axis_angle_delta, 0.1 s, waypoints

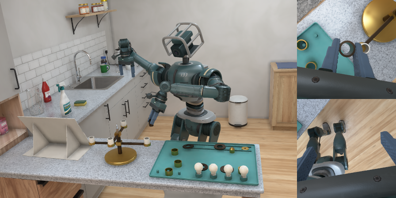R 330 -261 437, 0 0 -100, 0 -100 0, 110. L 534 156 267, 46 -19 -87, -38 -93 1, 23. Base. Camera 1594 1310 920, -64 -70 -32, -72 69 -9

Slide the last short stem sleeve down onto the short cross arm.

right position: 0.0 0.0 0.0; rotation: 0.94 0.34 -0.01 0.1
left position: 4.4 -11.4 0.6; rotation: -0.02 -0.85 -0.53 0.4; gripper: 1.4
base: 0.0 0.0 0.0
